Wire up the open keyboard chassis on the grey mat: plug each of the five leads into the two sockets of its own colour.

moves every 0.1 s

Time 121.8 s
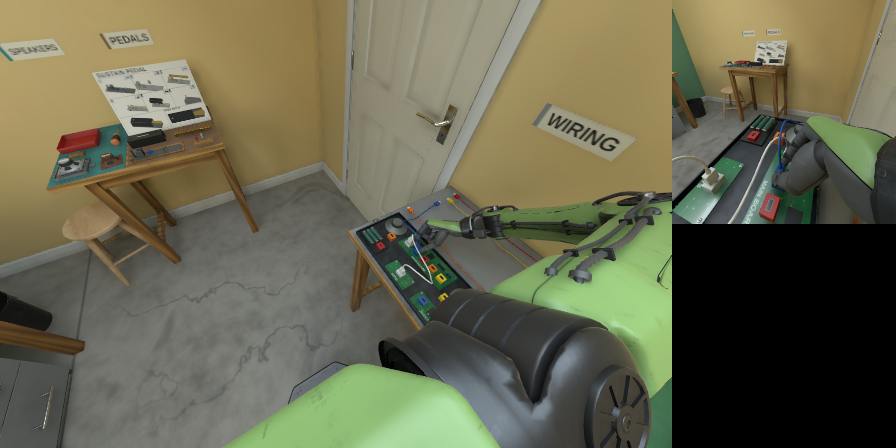C552 R569653350452583472448499585002t518535624i516559625m507544563r490542556e610561296 E471552

R501504498
hold
hold
R501503499
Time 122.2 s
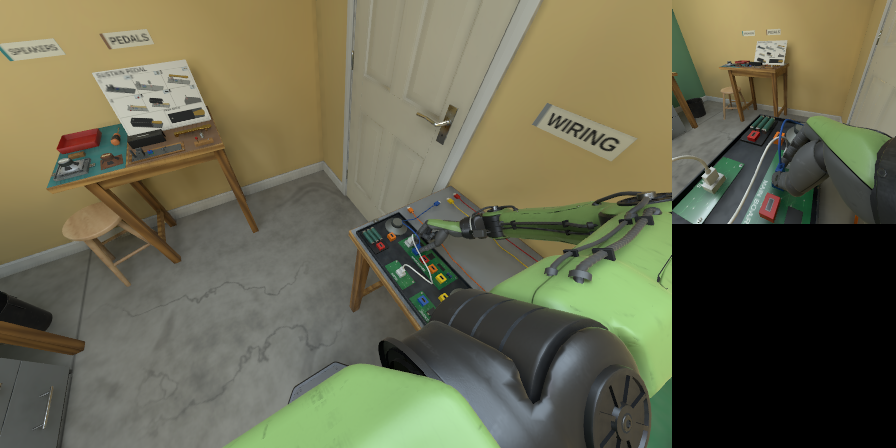C552 R569653350453583472448499585002t518536624i516560626m507545563r490543556e610561296 E471552

Rt498523491
R500502499
R500501499t499517494i504480492
Rt499506498i501493498
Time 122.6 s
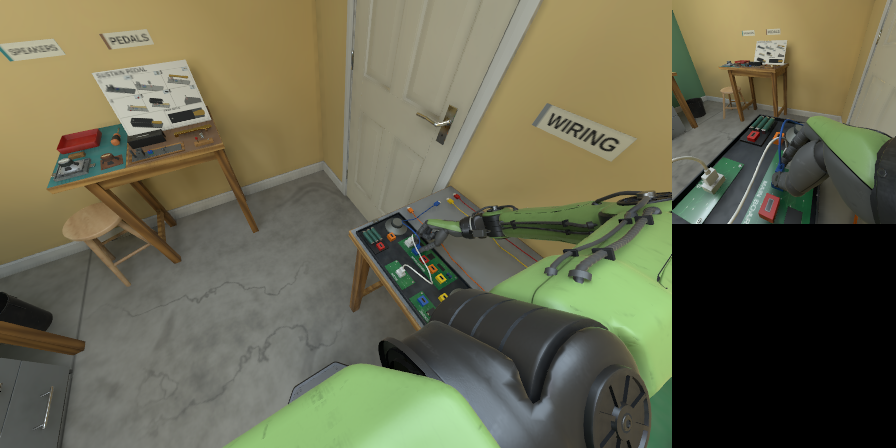C552 R569653349453584472448499585003t518535624i517560626m507545563r490543556e610561296 E471552

R500502499500500500500t500499500i499501500
Rt500498500i498502500
Rt500497500i499503500
Rt500496500i499504500
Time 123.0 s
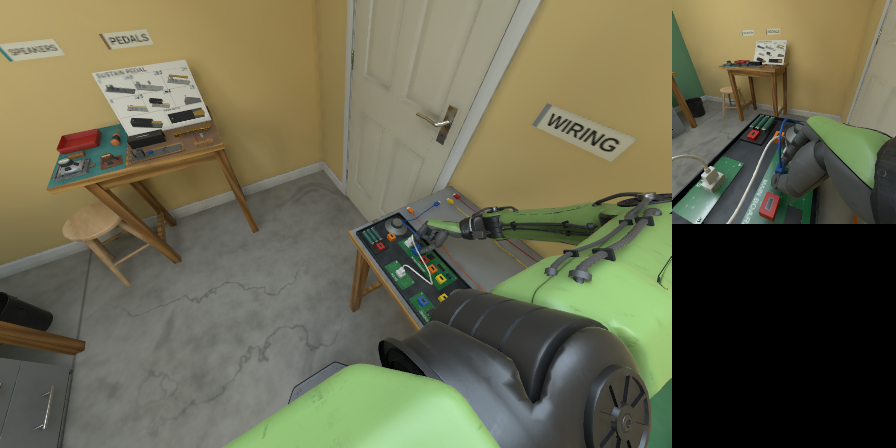C552 R569654349453584472448499585008t518532624i515563626m507545563r490543556e610561295 E471552

Rt499496500i500503499m500498503r500498504
Rt498498500m500499503r500497506
Rt498499500m500499507r500498507
Rr500499505
